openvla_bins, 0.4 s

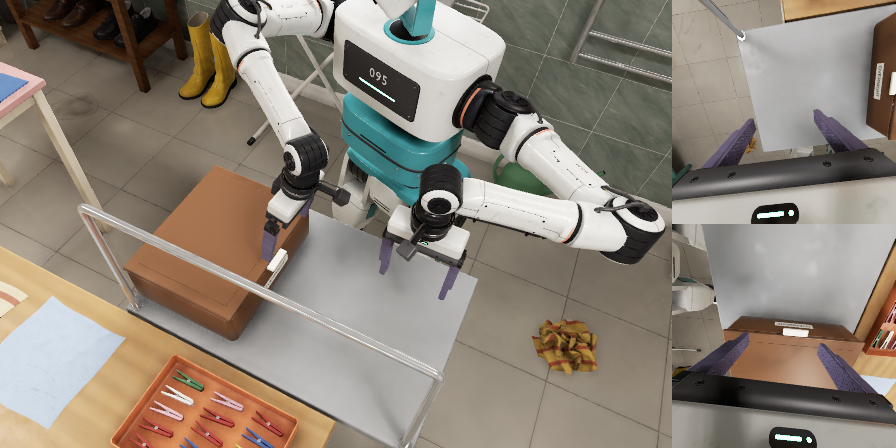R -107 18 1094, -22 52 83, -49 67 -55, 128. L 147 104 980, -4 61 79, -90 -37 24, 109. Base. Camera 1066, 4 -61 -79

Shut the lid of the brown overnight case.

130 82 126 118 149 130 255 127 121 124 128 128 128 234 128 128 128
